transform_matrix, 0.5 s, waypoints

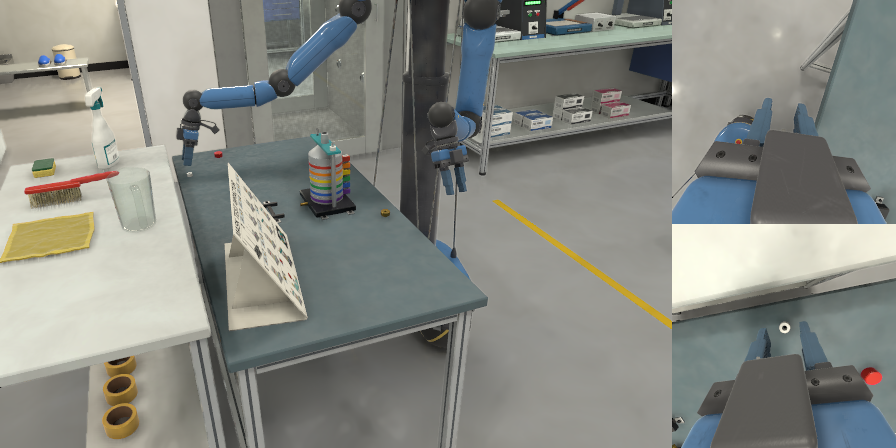R 446 -746 65, 17 -19 -97, -74 -67 0, 44. L 487 255 122, 29 33 -90, 74 -67 -1, 34. Base. Camera 1976 510 822, -80 -35 -48, -39 92 -2
right matrix: 0.649 -0.741 0.171 0.446 -0.717 -0.671 -0.187 -0.746 0.253 -0.001 -0.967 0.065; gripper: 0.044
left matrix: 0.605 0.741 0.290 0.487 0.664 -0.671 0.330 0.255 0.439 -0.006 -0.898 0.122; gripper: 0.034
base: 0.000 0.000 0.000

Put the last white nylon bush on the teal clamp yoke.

right matrix: 0.649 -0.741 0.171 0.446 -0.717 -0.671 -0.187 -0.746 0.253 -0.001 -0.967 0.059
left matrix: 0.605 0.742 0.290 0.487 0.664 -0.671 0.329 0.255 0.439 -0.006 -0.898 0.116
